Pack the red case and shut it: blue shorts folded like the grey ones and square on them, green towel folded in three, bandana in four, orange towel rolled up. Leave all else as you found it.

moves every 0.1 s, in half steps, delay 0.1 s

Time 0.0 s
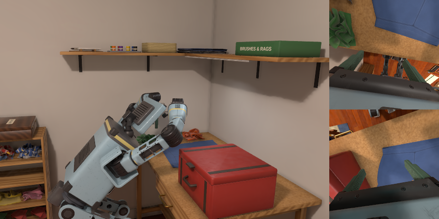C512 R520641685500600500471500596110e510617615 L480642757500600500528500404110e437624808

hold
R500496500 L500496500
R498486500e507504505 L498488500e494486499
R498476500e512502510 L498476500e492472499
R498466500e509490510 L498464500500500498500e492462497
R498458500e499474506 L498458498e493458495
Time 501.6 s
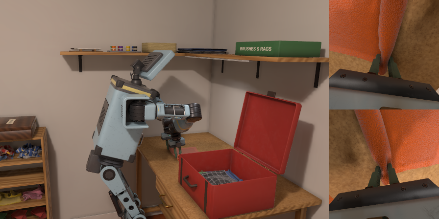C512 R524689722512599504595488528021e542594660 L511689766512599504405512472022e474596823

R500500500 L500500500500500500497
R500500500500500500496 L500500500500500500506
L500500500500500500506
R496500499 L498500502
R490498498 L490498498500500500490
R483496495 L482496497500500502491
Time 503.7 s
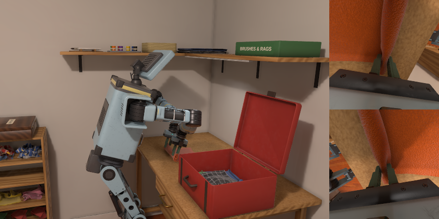C512 R516686720465593490589537526018e542604656 L504686764465593490411463474018e479597819

R504502503494500523500 L504502501494500523500
R506502503494500523500 L508504501494500523500
R506504501492500523500 L508504501494500523500
R506502501494500523500 L508504503494500521500
R506502503494500523500 L508502503492500521500
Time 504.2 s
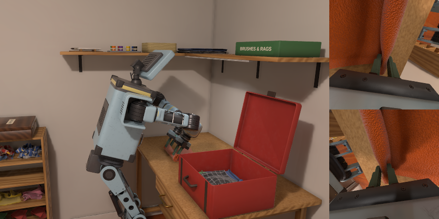C512 R518687720445582484579557523018e539611660 L505686764445582484422442477018e485602813

R508504501492500521500 L508502501494500523500
R508504501492500521500 L508504501494500523500
R508502501494500523500 L508504501494500521500
R506502503494500521500 L508502503495500519500
R504502503496500511500 L504500501496500513500
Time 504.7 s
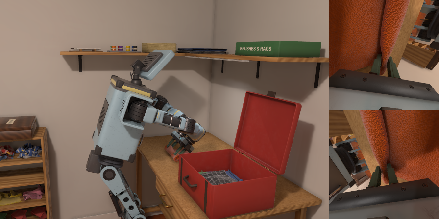C512 R520687721429567479564574519018e532618669 L508687765429567479435426481018e490609805

L500500500
hold
hold
hold
hold
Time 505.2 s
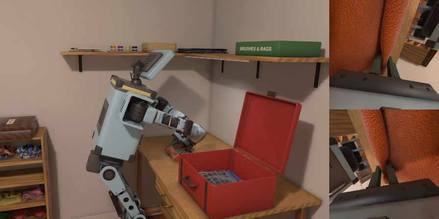C512 R520687721427564478562577518018e531619670 L508687765426564478438423482018e490610804

L500502502e504494499
hold
hold
hold
R504500501501500494504 L504500501503500492504
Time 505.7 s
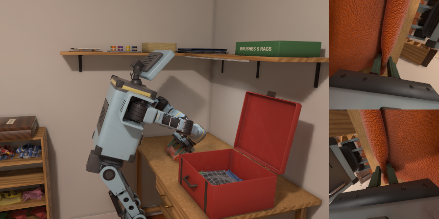C512 R520687721427564478562576518018e531619670 L508687765426564478438423482018e491609804

R506500501504500487509 L506500501504500487509
R508500501505500483500 L508498503505500485500
R508500501505500485504 L508500503505500485505
R508500501505500485500 L508500503505500483500
R508500503505500483505 L508500501505500483504
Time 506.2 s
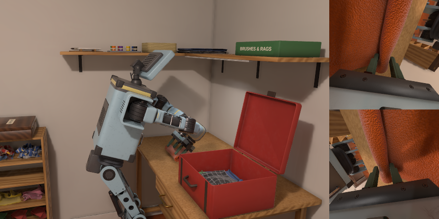C512 R522687722437575481572566521031e535614665 L510687766437575482428434479032e489605808

R508500503505500483500 L508500501505500485500
R508498501505502485500 L506498501503500484503
R510500502504500489500 L508498503502500486500
R511500504502500490505 L510500504504500490503
R510500504501500492500 L510500502503500492500
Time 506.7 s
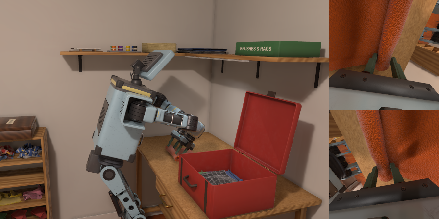C512 R524687723447583484580555523041e538610662 L512687766447584485420445476042e487602812

R510500502503500492503e504486499 L508500501501500492503
R510500502503500492500e504486499 L508500501501500492500
R510498504501500492503 L508500503501500492500
R510500502501500492500 L508500503503500492500
R510500504503500492503 L510498504503500492505
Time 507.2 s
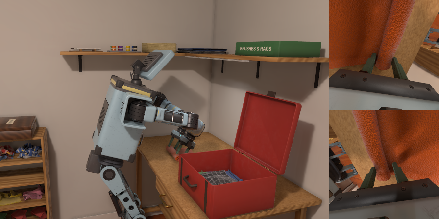C512 R527687723453587486584548525047e539607662 L514687767454588487416452475045e486600813

R510500504503500492500 L510498502501500492500
R510498502501500492500 L508500501501500492500
L504500501e502490500
R502500500
hold
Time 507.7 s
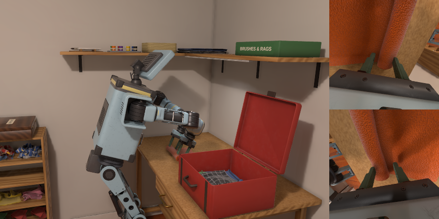C512 R529687724458590488586544525050e539606661 L516687767458590488414456475050e486598813

hold
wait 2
R502492500501500494505 L504490501501500494505
R506482503504500489510 L508480501504500489510
R508476503504500487500 L508476503504500487500
R506478501504500487505 L506480503504500487506
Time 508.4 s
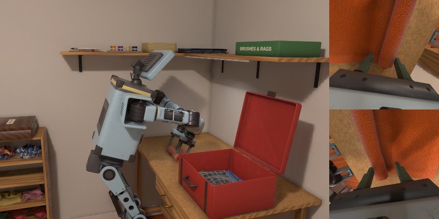C512 R530684724463592489588539526060e541602660 L517684767463592489411461474060e484595815

R500484500505500481500 L500484502505500481500
R494490497507500473506 L492490499506500475505
R489492496507500471500 L490492498509500473500
R489492496507500471505 L490492498509500473506
R490492496507500471500 L490492496507500471500
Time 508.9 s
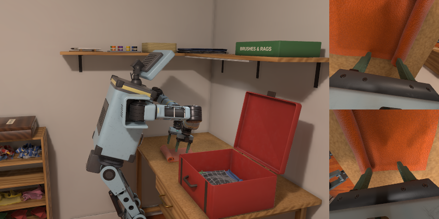C512 R528681724484599495595517528076e543593657 L516680767484599496405483473076e478590820

R490492498509500473506 L490494496507500471505e481484515
R488492498509500473500 L490492498509500473500
R489494496509500473500e495464515 L490492496509500473500
R490500498509500473500e492472521 L490500496507500473500
R492510499506500475500 L490512498506500477500
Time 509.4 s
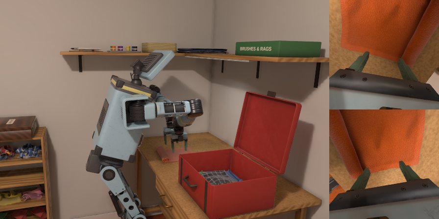C512 R525679723510599504595489528082e543584659 L513678766511599504405512472082e473589824

R494516497506500475500 L492516499506500477500
R494514497506500475500 L494514499506500477500
R492514499506500477500 L492514499508500477500
R492514499506500477500 L490514496508500477503
R492514499506500475500 L492514497506500475500
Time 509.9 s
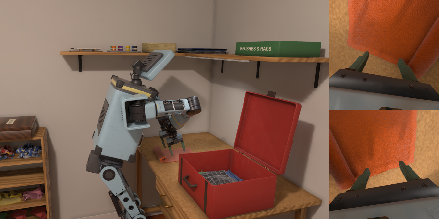C512 R523683722533594510590466526082e540586666 L511682766533594510410534474082e471596825

R492512497506500477500 L494512497506500477500
R496506499504500487500 L494508499504500487500e490528500
L498502500
hold
hold
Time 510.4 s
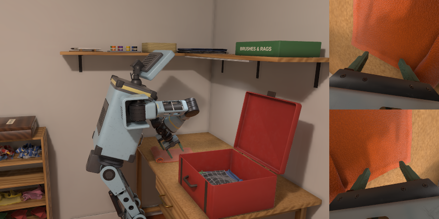C512 R522685722545588513585453525082e538588670 L510684765545588513415547475085e469601825

hold
hold
R494494497496500511500 L500494500496500511497
R489486496492500525500 L500486500494500523500
R487484496491500529500 L502482500493500529500
R487484496493500529497 L500484500491500531500
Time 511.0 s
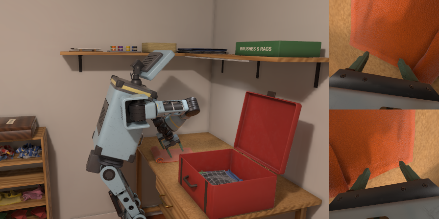C512 R520683721534593510590464526082e540585666 L510682766534593511410536474082e470596825

R484482497493500531500 L500482500491500529500
R486484498493500529500e508488479 L500482500491500527500
R492490499495500517500 L500490500495500517500
hold
L500500500
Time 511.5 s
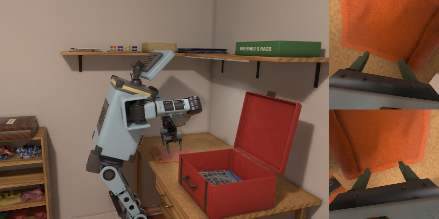C512 R517679721513599504595486528079e542583661 L510679765513599504405514472082e471591825

hold
hold
hold
B496500500
B484500500
B468500500
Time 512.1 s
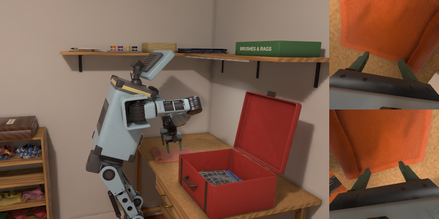C512 R516679720513599504595487528079e539583660 L508679765513599504405513472082e469591824

B455500500
B450500501
B453500501
R504502501 B464500500
B481500500
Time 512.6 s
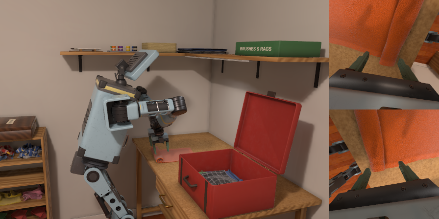C512 R491679713514599504595486528079e516583654 L483678758514599504405514472082e446591818

hold
hold
hold
hold
hold
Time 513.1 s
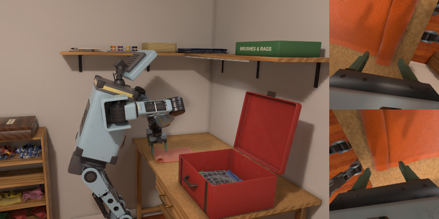C512 R491679713513599504595486528079e515583654 L483679758513599504405514472082e445591817

hold
hold
hold
hold
hold
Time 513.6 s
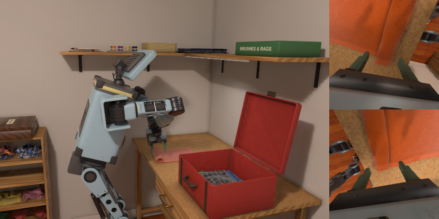C512 R491679713513599504595486528079e515583654 L483679758513599504405514472082e445591817

R498506502504500490497 L496508501501500494496
R494512501505500483496 L494514501504500487500
R492516501505500481496 L492518501505500485496
R494514501506500479500 L492516501505500485500
R492514501506500479497 L492516501505500485500
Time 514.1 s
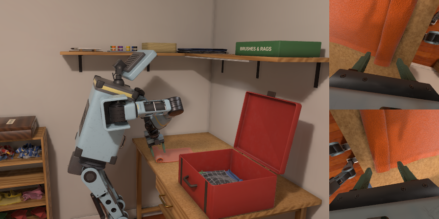C512 R489682713527596508592472527072e513585659 L481682758524597507407525473074e443595818

R492514499506500479500 L494516499505500485496
R494514501506500479496 L494516501505500485500
R492514501506500479500e488532520 L492516499503502484496
R492512501505500481497e492546511 L492516499502502486500
R494512499505500483500e495548505 L494514501504500489497
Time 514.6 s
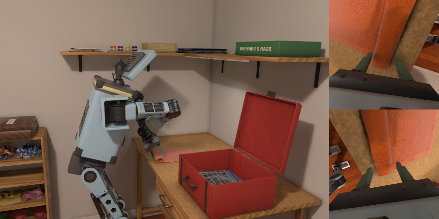C512 R487686713545588513585453525062e510592665 L479686758538592511412539475066e441601818

R498512500501500496500e501532494 L496512501502500498500
R500510500496500511496e507508483 L500508500499500508500
R502510500495500519500e510496477 L504506501496500513500
R502510500494500521497e512498478 L504508501495500515496e502494500
R502510500494500521500e512498480 L502506500495500515500
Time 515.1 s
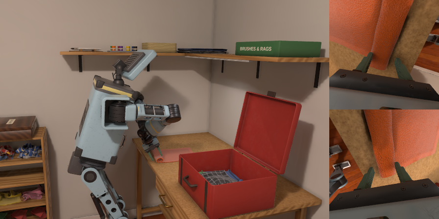C512 R487689713537592511588461526055e512596661 L480689758532594509409533474059e441601818

R502508500495500519500 L500506500495500515497
R504506501495500519500 L504506501495500515500
R502508500494500521496 L504506501495500515500
R500510500494500521500 L502506500495500515500
R502508500495500517496 L502506500496500513496
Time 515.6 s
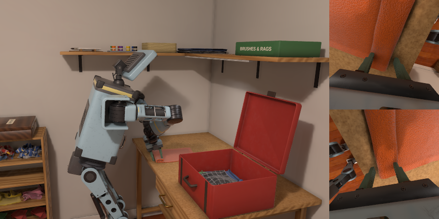C512 R487691713519598505594480528051e514596656 L480691758517598505405518473056e444599817

R502504500
R502502500500500500496 L504500501500500498496
R504500501503500496500 L504500501
R504500501503500494496 L504502501501500494496
R506500501501500494500 L504502501501500494500
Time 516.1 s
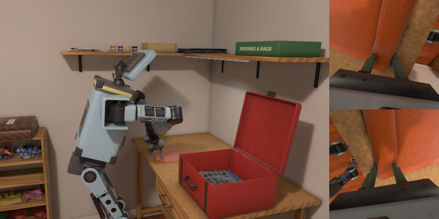C512 R488691714518598506594481528039e514597655 L481691758517598505405518473044e444599817

R504502501501500496500 L502502500503500496496
L502500500
R500500500 L500500500500500498500
hold
L500502500
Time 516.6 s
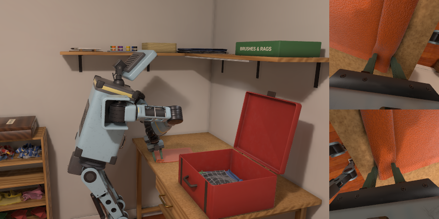C512 R489692714519598506594480528039e514597655 L481691759520598506406521473040e444600817

hold
hold
R502500500497500504497 L502500500499500506497
R502500500496500510496 L502498500496500511506
R504498501498500514506 L502498500496500513507
R502498500496500513507 L502500502496500513506
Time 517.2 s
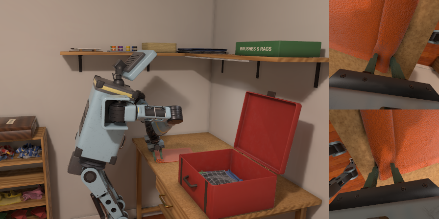C512 R489691714515599504595485528035e515597654 L482691759514599504405515473034e445598816

R502498500496500513500 L504498503498500514500e513486494
R502498500496500513497 L504498503498500512497
R502498500498500514500 L504500501496498511500
R502498500498500514500e501500494 L504500501496500513497
R500498500495500515500 L504498501495500517500
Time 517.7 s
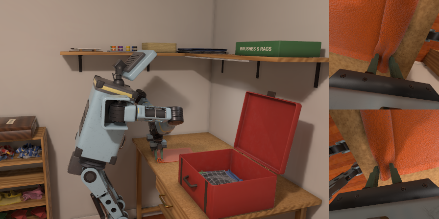C512 R490691714502600501596498528030e515597652 L482690759502600501404502472026e447596815

R502498502495500519497 L504500501495500519500
R500500500494500521496 L502500500494500521500
R502498500494500521500 L502500500494500521497
R502498500494500521500 L502500502494500521500
R502498500494500521500 L502500502494500523500
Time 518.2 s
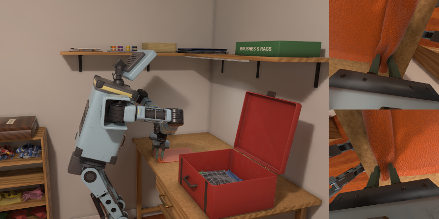C512 R490690714483599496594517528026e515601650 L483690759483598495406482473023e451596812

R500498500493500519500 L502498500494500523500
R500498500493500519500 L502498500494500521497
R502496502494500521500 L502500500494500521500
R502498500495500519500 L502500500494500521500
R500498500498500512500 L500498500496500513500e512502490
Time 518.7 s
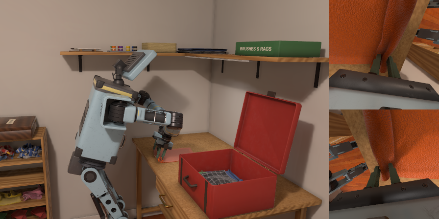C512 R491689714465593490589537526026e514606650 L483689759462592489412461474020e455599808

R500500500499500504500 L500500500
hold
L500502500500500500503
R500500500
hold
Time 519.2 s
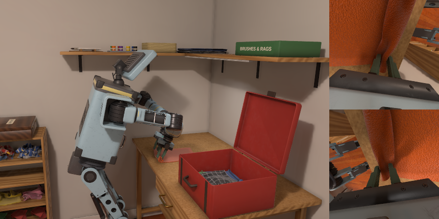C512 R491689714462592489588540526026e514607650 L483689759459590488413457475023e456599808

hold
L502502502504500487500
L504502503508500475508
L506500503509500471500
L506500503507500471505
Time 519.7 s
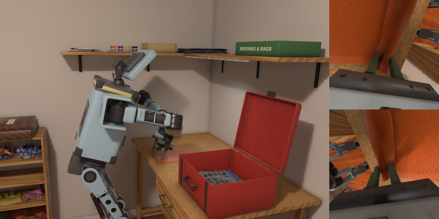C512 R491689714462592489588540526026e514606650 L484689759472596492408471473030e453596810

L506498503507500471500
L506496501509500473504
L504496501509500473500
L504498501507500471505e486490510
L504496503507500471500
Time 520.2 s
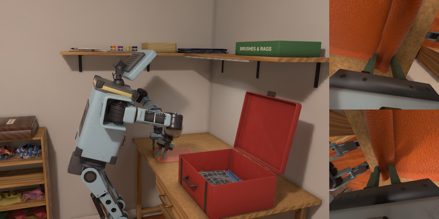C512 R491689714462592489588540526026e514606650 L485688760499600500404499472044e449594814

L506496501506500475500
L506498501504500487500
L508500501
L510500502500500502500
L508502503499500504504
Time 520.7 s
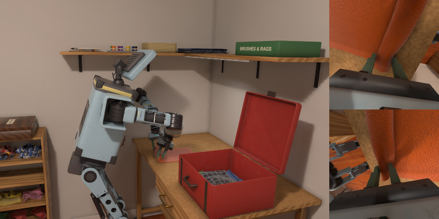C512 R491689714462592489588540526026e514606650 L487687760510599503405511472044e448594815

L510500504
L508500501498500502500
L506500501
L502502500500500502500
hold
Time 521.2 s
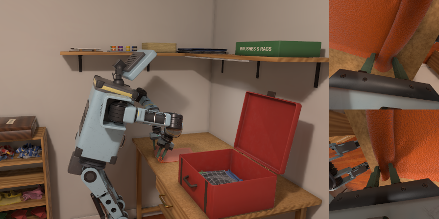C512 R491689714462592489588540526026e514606650 L489688761508600502404509472048e448593815

L500500500
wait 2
L496498499504500489505
L494496499506500479510
L492496499506500475500
L492496499508500475505
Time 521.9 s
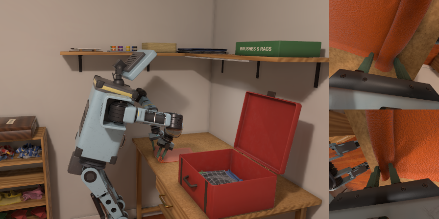C512 R491689714462592489588540526026e514606650 L488687761518598505406519473058e446595816

L492496497508500475500
L494496499506500475500
L492500499506500475500e491518505
L490504496506500477497e494524501
L493506495506500479500e484538501
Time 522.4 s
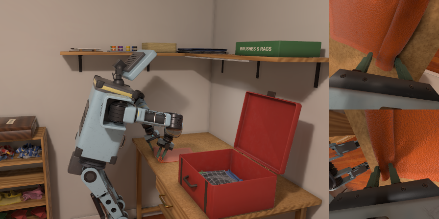C512 R490689714462592489588540526026e514607650 L486687760541590512413543475063e442601817

L492506497505500483500e477542502
L494508499501500496500e487522502
L498508500496500511496
L502506500495500519500
L502506500494500521500
